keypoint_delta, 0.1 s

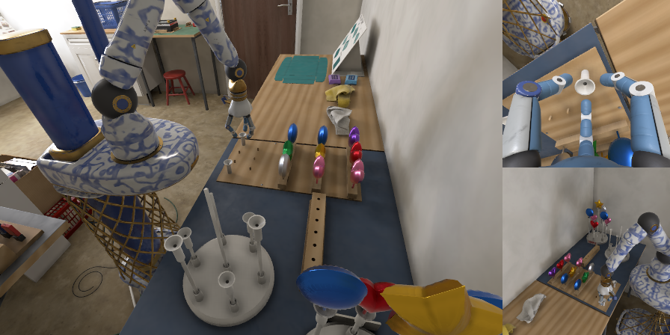R -71 541 866, 0 100 0, 96 0 28, 46, tips 0 -31 147, 27 16 146, -27 15 147. Base. Camera 600, -4 64 77, 100 7 0

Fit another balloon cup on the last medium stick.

R500518499504501502495500499t500500500i499499500m500500500 B500500500
